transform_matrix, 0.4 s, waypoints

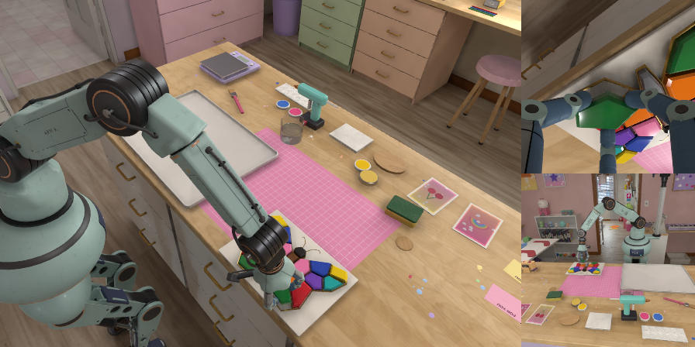R 299 -515 50, 21 -4 -98, 87 46 17, 42, tips 0 -28 146, 25 15 146, -25 14 146. Base. Camera -36 -805 891, 47 52 -71, 76 -65 2
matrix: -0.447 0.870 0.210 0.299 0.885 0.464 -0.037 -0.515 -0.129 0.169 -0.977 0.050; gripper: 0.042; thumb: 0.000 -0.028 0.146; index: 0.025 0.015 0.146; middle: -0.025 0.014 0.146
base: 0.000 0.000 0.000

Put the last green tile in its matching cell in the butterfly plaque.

matrix: -0.450 0.868 0.208 0.299 0.882 0.468 -0.044 -0.516 -0.136 0.164 -0.977 0.051; gripper: 0.027; thumb: 0.000 -0.022 0.144; index: 0.016 0.011 0.143; middle: -0.013 0.007 0.141
